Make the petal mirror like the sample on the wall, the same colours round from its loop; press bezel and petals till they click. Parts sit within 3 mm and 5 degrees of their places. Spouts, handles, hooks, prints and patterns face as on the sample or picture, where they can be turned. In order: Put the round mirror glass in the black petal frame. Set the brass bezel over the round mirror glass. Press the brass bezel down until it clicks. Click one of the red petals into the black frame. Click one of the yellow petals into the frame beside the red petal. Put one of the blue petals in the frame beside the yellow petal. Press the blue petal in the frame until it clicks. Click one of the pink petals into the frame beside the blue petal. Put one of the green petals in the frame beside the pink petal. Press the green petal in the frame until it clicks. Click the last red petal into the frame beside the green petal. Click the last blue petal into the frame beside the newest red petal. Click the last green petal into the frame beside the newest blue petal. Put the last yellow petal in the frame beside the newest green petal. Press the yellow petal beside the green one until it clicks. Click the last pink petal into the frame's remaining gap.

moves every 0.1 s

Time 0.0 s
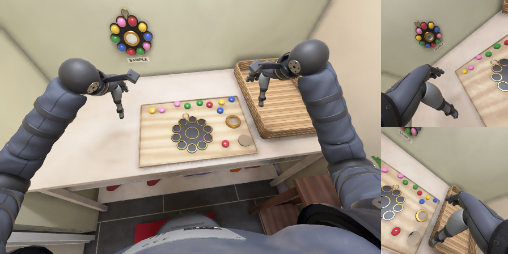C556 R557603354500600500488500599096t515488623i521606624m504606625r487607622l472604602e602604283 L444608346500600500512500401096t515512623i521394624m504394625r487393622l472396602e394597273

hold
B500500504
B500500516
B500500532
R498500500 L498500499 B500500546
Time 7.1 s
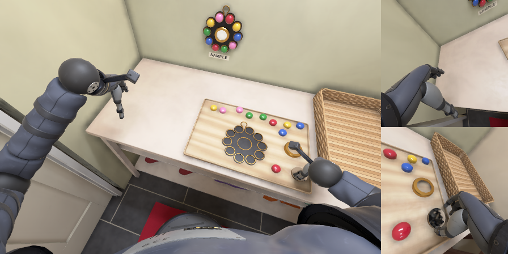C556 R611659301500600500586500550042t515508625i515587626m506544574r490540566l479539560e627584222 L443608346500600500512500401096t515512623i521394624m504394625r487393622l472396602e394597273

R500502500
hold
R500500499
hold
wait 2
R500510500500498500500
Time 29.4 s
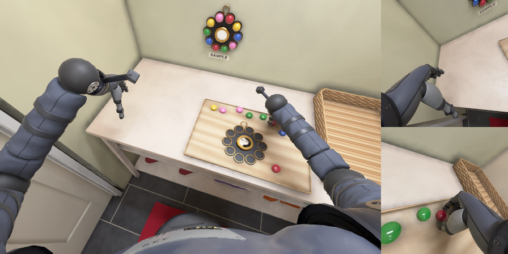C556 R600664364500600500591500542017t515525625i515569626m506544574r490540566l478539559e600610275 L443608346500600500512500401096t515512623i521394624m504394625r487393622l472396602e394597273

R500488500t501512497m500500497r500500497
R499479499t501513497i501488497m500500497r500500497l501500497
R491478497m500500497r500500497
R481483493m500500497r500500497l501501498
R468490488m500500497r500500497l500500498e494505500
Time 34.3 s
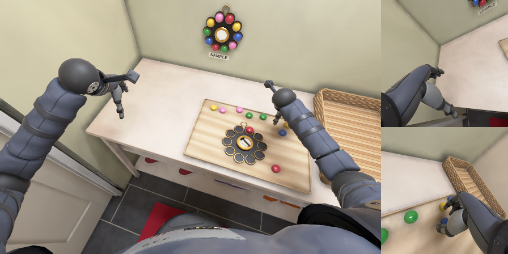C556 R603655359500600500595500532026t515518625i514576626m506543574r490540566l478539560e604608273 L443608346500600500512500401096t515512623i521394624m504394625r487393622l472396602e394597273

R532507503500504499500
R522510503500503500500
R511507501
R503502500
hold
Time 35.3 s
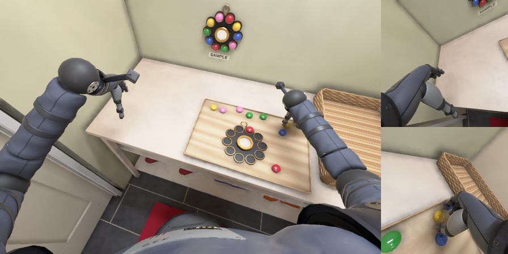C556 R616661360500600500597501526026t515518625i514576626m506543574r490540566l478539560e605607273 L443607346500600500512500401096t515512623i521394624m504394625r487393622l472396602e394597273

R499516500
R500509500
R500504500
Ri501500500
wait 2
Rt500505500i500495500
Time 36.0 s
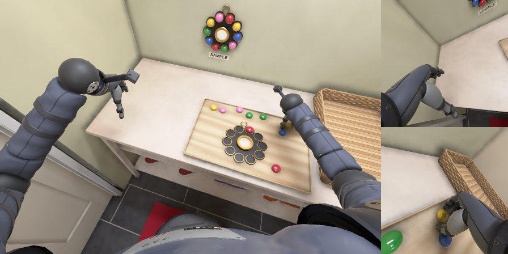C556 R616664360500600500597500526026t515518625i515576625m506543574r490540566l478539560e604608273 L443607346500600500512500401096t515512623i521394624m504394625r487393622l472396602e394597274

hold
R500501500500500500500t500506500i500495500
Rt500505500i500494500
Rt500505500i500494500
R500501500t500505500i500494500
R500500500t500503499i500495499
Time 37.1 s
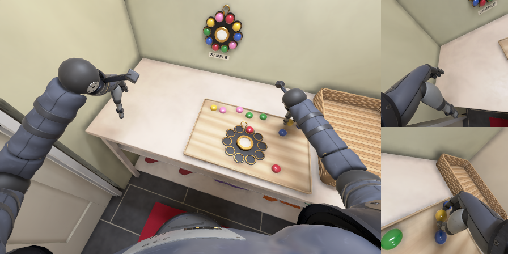C556 R615657359500600500597500526016t515525624i515569626m507543571r490540563l479539557e605607273 L443607346500600500512500401096t515512623i521394624m504394625r487393622l472396602e394597273

R470491488m500500497r500500497e498504495
R461496485m500500497r500500497l500501498
R456499482m500500497r500501497l500500498
R455500481
R456500482m500500497r500501498l500501498
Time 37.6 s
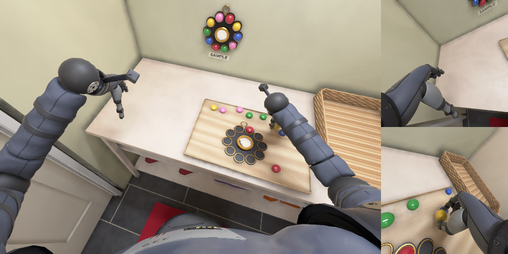C556 R594654351500600500597500526016t515525624i515569626m507543566r490541558l479539553e601612270 L443607346500600500512500401096t515512623i521394624m504394625r487393622l472396602e394597273

R459501483
R467503487e488508499
R477506491m500501499r499501499l500501499
R488512495
R496517498
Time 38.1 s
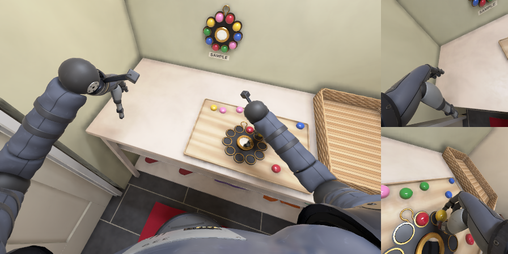C556 R578657345500600500597500526016t515525624i515569626m507544563r490542557l478541551e594617269 L443608346500600500512500401096t515512623i521394624m504394625r487393622l472396602e394597273

R500512500m500501499r500501499
hold
hold
hold
hold
R501502500
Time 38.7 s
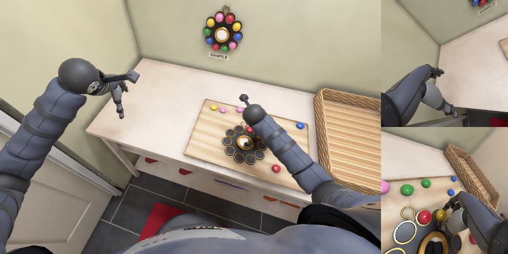C556 R578660345500600500597500526016t515525624i515569626m507545563r490543556l478541551e594618268 L443608346500600500512500401096t515512623i521394624m504394625r487393622l472396602e394597273

R501504499
R500506499
R500506500
hold
hold
Rt502510498i501491498
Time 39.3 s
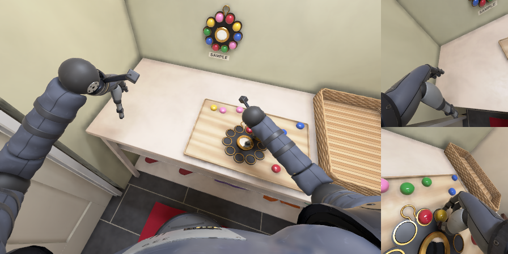C556 R578663345500600500597500526016t515525625i515568626m507545563r490543556l478541551e593618267 L443608346500600500512500401096t515512623i521394624m504394625r487393622l472396602e394597274

R500500500t500503499i500497499
R500499500t500499500i500501500
R500497500t500498500i500502500
R500488500t500497500i501503500
R502481500500500499500t500496500i500504500
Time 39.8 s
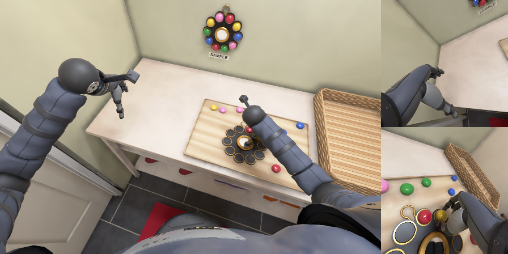C556 R578660344500600500597500526020t515523625i515571626m507545563r490543556l478541551e594618268 L443608346500600500512500401096t515512623i521394624m504394625r487393622l472396602e394597273

R513485504502500495500t500495500i500505500m500499505r500500503l500499502
R523496507502500492500m500498507r500499504l501498505
R517509505501500494500m500499508r500498507l500499504e507495500
R506516502m500500506r500499504
R501514499m500500504r500501503l500500502
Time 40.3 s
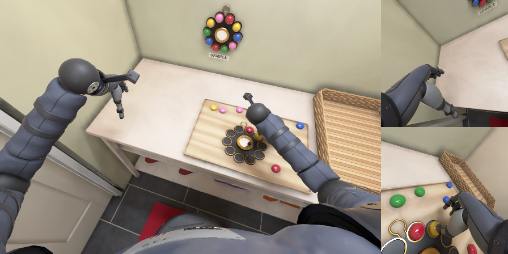C556 R585658348508600503596491526028t513517624i515576626m507544571r490541562l478540556e597615269 L444608346500600500512500401096t515512623i521394624m504394625r487393622l472396602e394598274

R500514498m500500503r500500502
Rr500500502
Rl500500502
R502512499499500499500t503499501r500500502
R502503499498500503500
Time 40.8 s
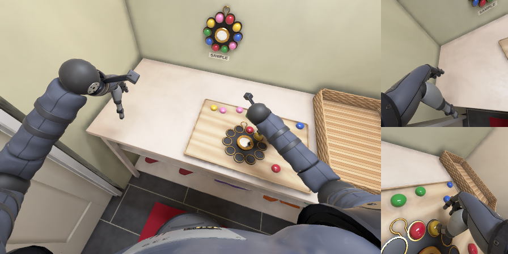C556 R585658348506600503596493526027t514518624i515576626m507544574r490541565l478540558e597616269 L444608346500600500512500401096t515512623i521394624m504394625r487393622l472396602e394598274

R505494500497500506500r500499501l501500501
R514489504498500504500
R524488506500501501500t499500500
R537493509500502500500
R546498513500502500500
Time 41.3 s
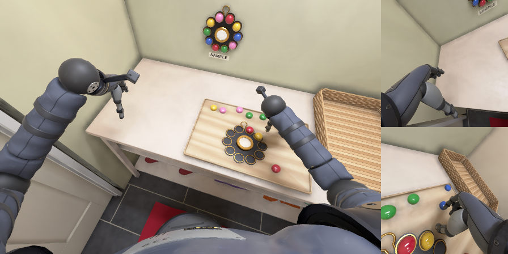C556 R593654349500600500597500525027t516518625i515576626m507544574r490540566l479540559e602612268 L443608346500600500512500401096t515512623i521394624m504394625r487393622l472396602e394597273

R551500515500503500500e516486504
R551500515500504500500e515485506
R551501515500503499500
R548503514501503499500
R540507511
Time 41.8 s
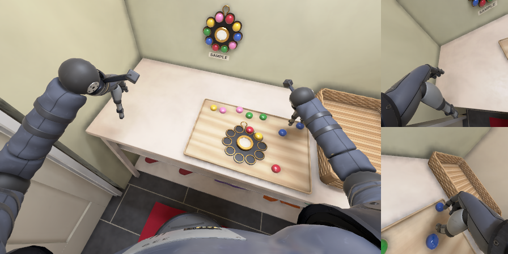C556 R623655357500600500598500519027t515518625i515576626m507544574r490540566l479540559e608605272 L443608346500600500512500401096t515512623i521394624m504394625r487393622l472396602e394597273

R530510508500501500500
R516507505
hold
hold
R499500499
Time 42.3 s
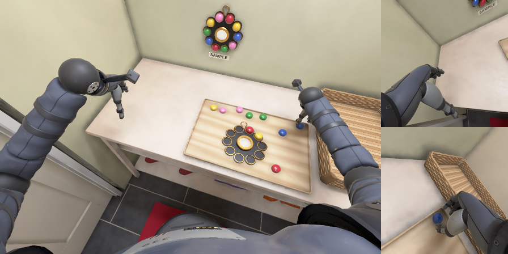C556 R632658360500600500598500518027t515518625i515576626m507544574r490540566l479540559e608604274 L443608346500600500512500401096t515512623i521394624m504394625r487393622l472396602e394597273

hold
hold
hold
R498502498
R497505497
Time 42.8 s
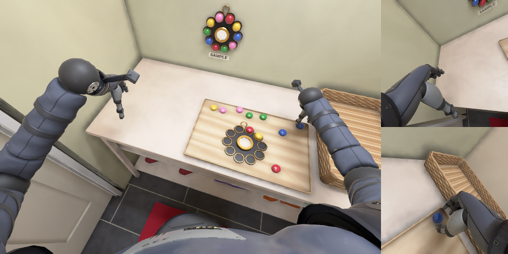C556 R631658359500600500598500518027t515518625i515576626m507544574r490540566l479540559e608604273 L443608346500600500512500401096t515512623i521394624m504394625r487393622l472396602e394597273

R498508498
R499509500
R499509500
R499508500
R500507500
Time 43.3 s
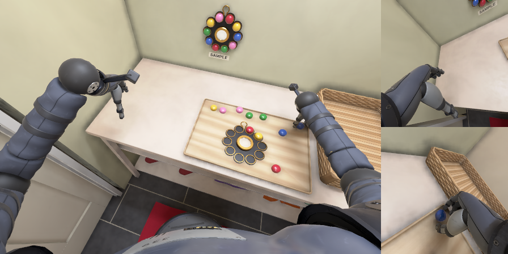C556 R630663359500600500598500518027t515518625i515576626m507544574r490540566l479540559e607606273 L443608346500600500512500401096t515512623i521394624m504394625r487393622l472396602e394597273

R500505500
hold
hold
Rt500506500i500494500
R500500500
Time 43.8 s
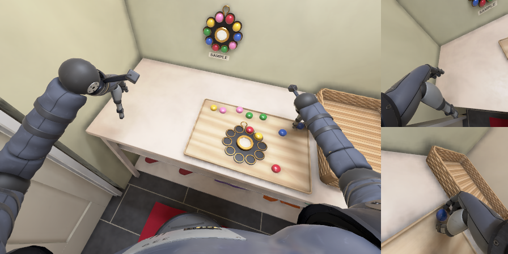C556 R631664359500600500598500518024t515520625i515574626m507544574r490540566l479540559e607606274 L443608346500600500512500401096t515512623i521394624m504394625r487393622l472396602e394597273

hold
R500501500t500505500i500493500
Rt500505500
Rt500505500i500493500
R500500499500500500500t500504499i501494499
R500496499t500508498i501490497m500500498r500500498l500500499
